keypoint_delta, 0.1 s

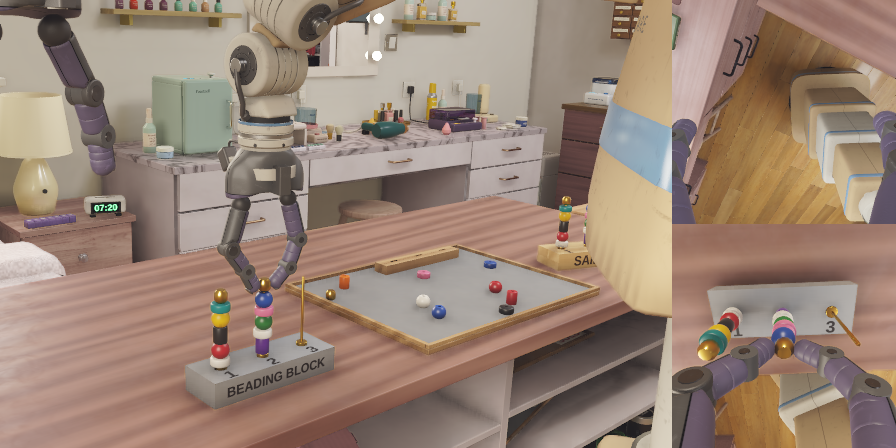R -70 286 861, 0 100 0, 80 -1 60, 13, tips 0 -15 146, 0 15 147. L -191 103 506, 0 100 0, 36 0 93, 126, tips 0 75 146, 0 -74 147. Base. Camera 410, 1 25 97, 100 -4 0

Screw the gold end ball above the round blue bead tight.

R500500500510500508490500492t500506498i500491497 L500500500
